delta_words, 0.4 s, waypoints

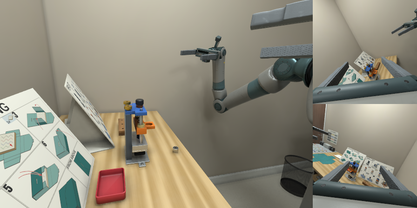R 182 -29 826, -76 9 -64, -65 -17 74, 118. L 217 -47 336, -74 7 66, 65 32 69, 128. Base. Camera 358, 1 28 96, 100 -4 0

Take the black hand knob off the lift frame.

R left 66 down 67 near 86 tipaway 3 cw 6 tipright 11 close 16 L right 0 tipaway 0
